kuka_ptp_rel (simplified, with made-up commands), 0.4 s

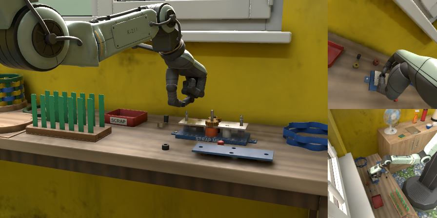R joints 30 16 86 -5 -65 7, 611 -306 82, -1 0 -100, 80 -61 -1, 4, tips 22 39 129, 24 70 131, 8 54 76, -13 52 67. Torso joints 698. Camera -351 -340 304, 97 9 -23, 9 -100 0

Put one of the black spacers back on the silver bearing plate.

PTP_REL {A1 0.87, A2 1.80, A3 -3.73, A4 0.51, A5 1.96, A6 -0.78}
GRIP(0.0)
